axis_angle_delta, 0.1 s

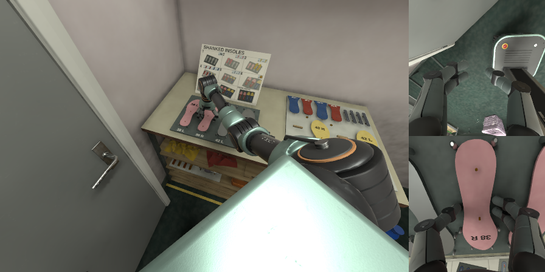R 611 -428 870, 4 -4 -100, 83 55 1, 57, tips 0 -38 145, 12 35 146, -12 37 147. L 207 290 774, -3 13 -99, -11 -99 -12, 30, tips 0 24 145, 12 -23 147, -12 -23 147. Base. Head -36 52. Camera 113 -45 1512, 50 -36 -79, -59 -81 0

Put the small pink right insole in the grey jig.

right position: 0.0 0.0 1.1; rotation: -0.78 0.58 -0.23 0.1; gripper: 5.8; thumb: 0.0 0.1 0.0; index: 0.0 0.1 0.0; middle: 0.0 0.0 0.0
left position: 0.0 0.0 0.0; thumb: 0.0 0.0 0.0; index: 0.0 0.0 0.0; middle: 0.0 0.0 0.0
base: 0.0 0.0 0.0
